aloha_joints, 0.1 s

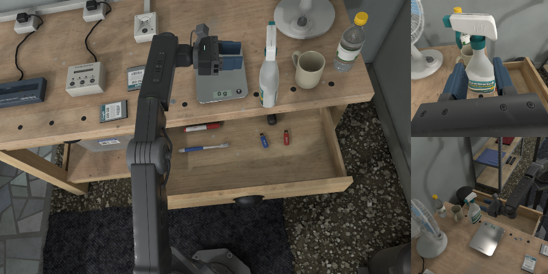R joints -39 56 45 99 -85 92, 578 241 379, 66 -73 -17, -72 -68 12, 43. Camera 182 -128 1068, 22 37 -90, 65 -75 -15
[-0.674, 0.971, 0.780, 1.726, -1.485, 1.612, 0.46]

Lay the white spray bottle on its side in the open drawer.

[-0.659, 1.114, 0.517, 1.744, -1.574, 1.613, 0.46]
